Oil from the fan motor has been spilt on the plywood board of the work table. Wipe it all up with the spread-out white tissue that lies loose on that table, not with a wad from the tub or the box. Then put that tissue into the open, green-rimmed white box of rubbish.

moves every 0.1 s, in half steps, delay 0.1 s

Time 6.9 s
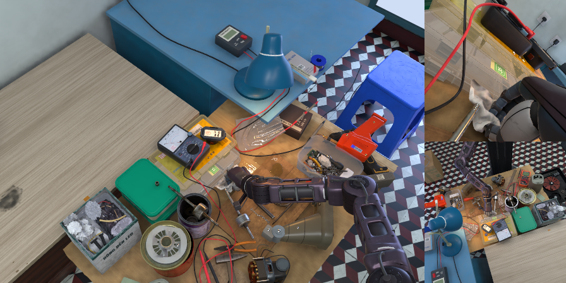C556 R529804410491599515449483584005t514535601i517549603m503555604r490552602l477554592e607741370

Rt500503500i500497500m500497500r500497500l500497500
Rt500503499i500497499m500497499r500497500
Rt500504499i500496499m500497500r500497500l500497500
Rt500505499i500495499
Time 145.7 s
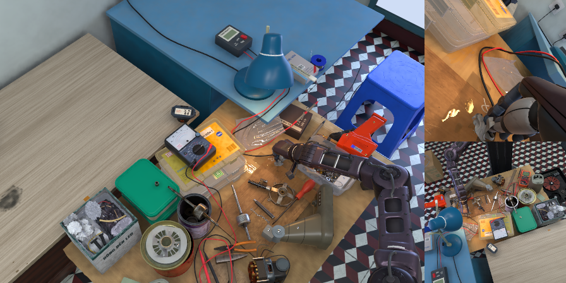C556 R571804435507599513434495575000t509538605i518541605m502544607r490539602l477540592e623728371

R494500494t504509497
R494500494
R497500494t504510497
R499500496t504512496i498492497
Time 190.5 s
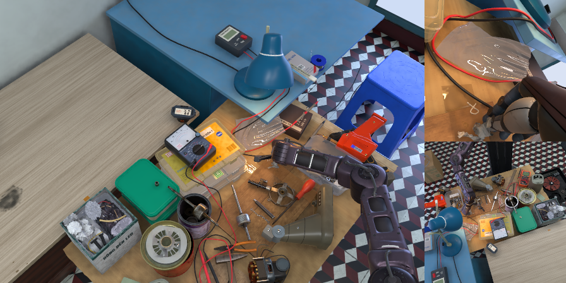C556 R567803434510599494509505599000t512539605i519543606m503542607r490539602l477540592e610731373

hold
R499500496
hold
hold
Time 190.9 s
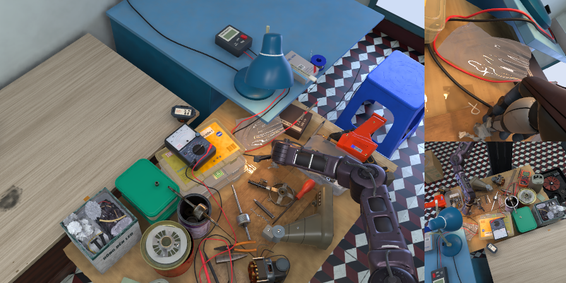C556 R567803434510599494509505599000t512539605i519543606m503542607r490539602l477540592e610731373

R497498497
hold
hold
R500498497
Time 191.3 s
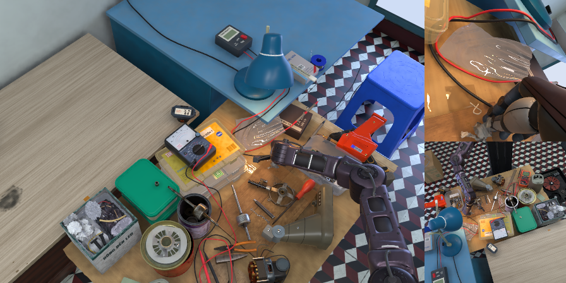C556 R567803434510599494509505599000t512539605i519543606m503542607r490539602l477540592e610731373

R499498496
hold
hold
R499498496
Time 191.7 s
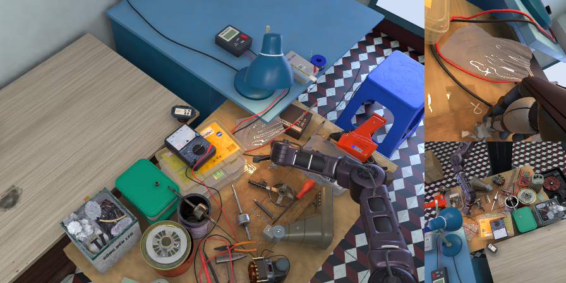C556 R566803434510599494509505599000t512539605i519543606m503542607r490539602l477540592e610731373

hold
hold
R499498496500498500500
R496498493501492501500
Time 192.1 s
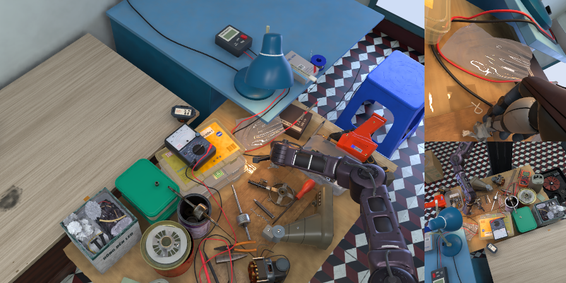C556 R566803433510599494509505599000t512539605i519543606m503542607r490539602l477540592e610731373

R493496487503478503500
R493494482506466503500
R493492479506460503500
R493492479506460503500
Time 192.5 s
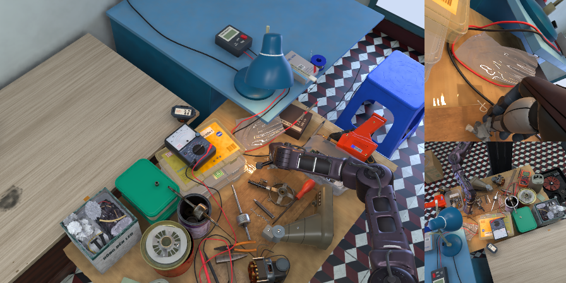C556 R565802431509600498492503600000t512539605i519543606m503542607r490539602l477540592e614730373

R493494479506460506500
R494494480506462506500e532484495
R497494486503474503500
hold
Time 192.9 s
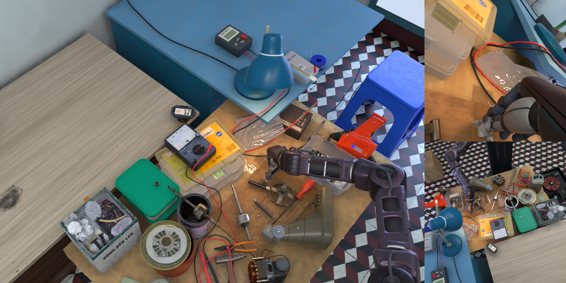C556 R564801428506600504466498594000t512539605i519543606m503542607r490539602l477540592e621728372

hold
R499500499
hold
hold
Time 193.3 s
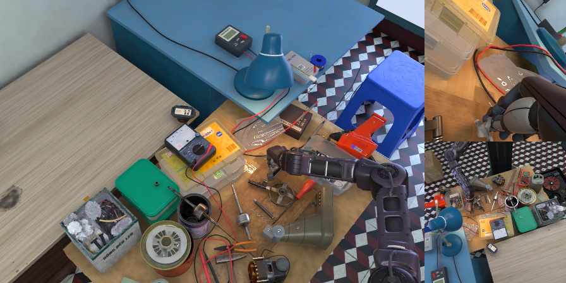C556 R563801427506600504464498593000t512539605i519543606m503542607r490539602l477540592e621727372

R497496492503484503500
R494494483506468503500
R494494477507460504500
R494494480506462503500
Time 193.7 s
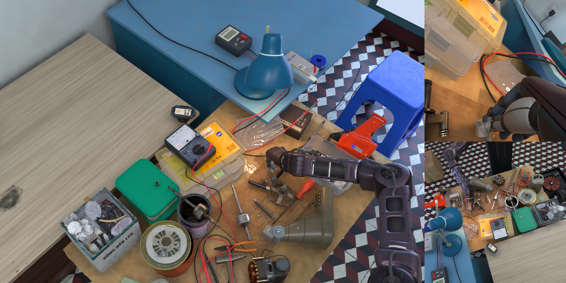C556 R563800426504600507451496587000t512539605i519543606m503542607r490539602l477540592e623726371

R496496487503476503500
hold
hold
R500498497500500500500
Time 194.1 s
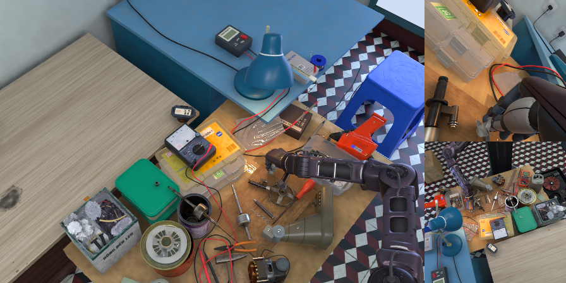C556 R562800424501600510439493579000t512539605i519543606m503542607r490539602l477540592e626725371

hold
hold
hold
hold
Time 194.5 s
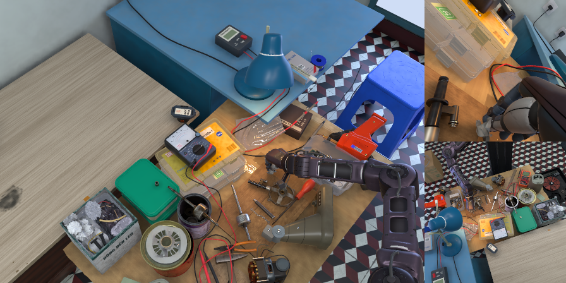C556 R562800423501600509439493579000t512539605i519543606m503542607r490539602l477540592e627725371

hold
hold
hold
hold
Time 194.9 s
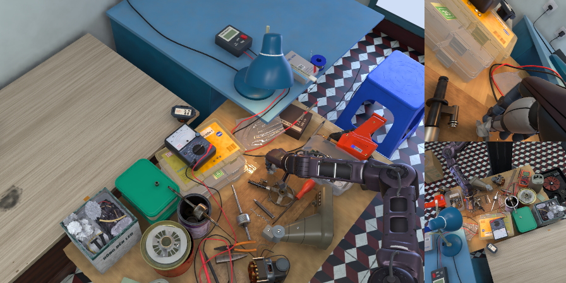C556 R562800424501600509439493579000t512539605i519543606m503542607r490539602l477540592e627725371

hold
R509500503499506499500
R521500507499512496500
R527500510497516494500
